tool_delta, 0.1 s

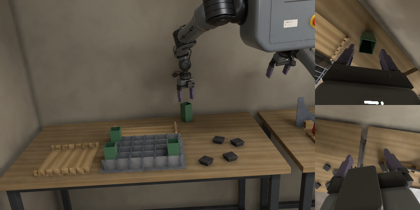R 607 452 1600, -11 90 42, 95 -2 30, 94. L 125 600 1720, 0 100 0, 85 0 52, 74. Base. Camera 742, -3 34 94, 100 8 0

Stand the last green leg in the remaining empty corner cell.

R500500500 L500499513500500501500
